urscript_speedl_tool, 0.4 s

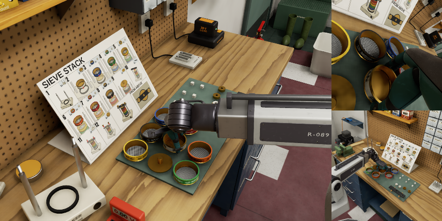R 32 759 758, 14 99 3, -20 0 98, 77, tips 15 3 122, 24 94 122, 6 94 123, -9 31 78, -18 32 70. Base. Camera 794, 0 64 77, 100 0 0

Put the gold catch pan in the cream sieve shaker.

speedl(in_tool([-0.003, 0.002, -0.025, 0.00, 0.00, 0.00]), a=5)
rq_move(96)
set_thumb([0.002, 0.035, -0.005])
set_index([-0.003, -0.025, 0.005])
set_middle([0.001, -0.024, -0.002])
set_ring([0.001, -0.003, -0.014])
set_little([0.005, -0.005, -0.016])
set_base([0.000, 0.000, 0.000])
